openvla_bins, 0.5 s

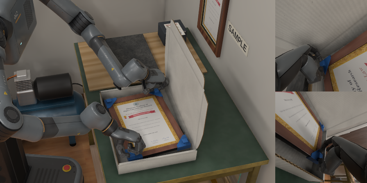R -15 238 1512, 16 94 31, 99 -17 0, 7, tips 16 29 108, 25 59 109, 6 45 64, -14 43 56. L 78 -8 1799, -4 55 84, -87 40 -30, 6, tips 16 -30 107, 25 -60 109, 6 -45 63, -14 -43 56. Camera 2077, 0 -75 -67

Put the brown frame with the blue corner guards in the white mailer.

130 139 138 128 128 127 0 128 128 128 128 128 128 128 128 128 128 128 128 128 139 139 128 126 127 0 128 128 128 128 128 128 128 128 128 128 128 128
